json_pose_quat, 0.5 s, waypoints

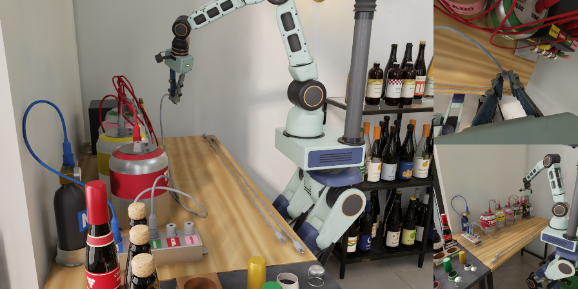R 460 -264 261, 8 -34 -94, 53 -78 33, 16. Base. Camera 671 1325 551, -22 -93 -29, -97 23 0
{"arm": {"position": [0.460, -0.264, 0.261], "rotation": [0.176, 0.944, 0.277, -0.010], "gripper": 0.016}, "base": [0.000, 0.000, 0.000]}

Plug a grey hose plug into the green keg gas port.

{"arm": {"position": [0.539, -0.232, 0.324], "rotation": [0.107, 0.974, 0.088, 0.181], "gripper": 0.000}}
